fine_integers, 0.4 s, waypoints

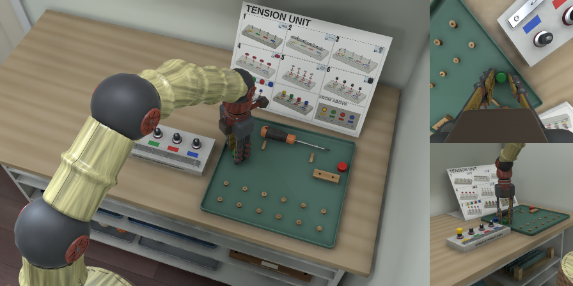R 648 15 28, 0 0 -100, 33 94 0, 36. Camera 35 -401 1153, 44 35 -83, 60 -80 -3
64802,1536,2849,-5287,-30955,54,3572

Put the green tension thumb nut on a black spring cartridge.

64684,1548,2985,-5296,-31001,67,1674
